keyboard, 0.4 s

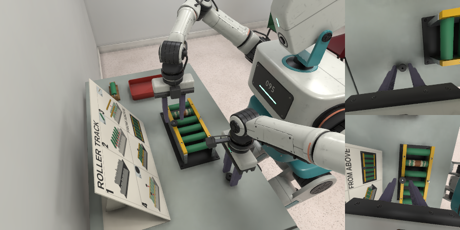R -9 581 588, 0 100 0, 98 0 21, 44. L 175 678 403, 0 100 0, -28 0 96, 42. Base. Camera 1495, -2 70 72, 100 3 0

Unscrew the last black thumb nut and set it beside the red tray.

R> f25 x40 L> r71
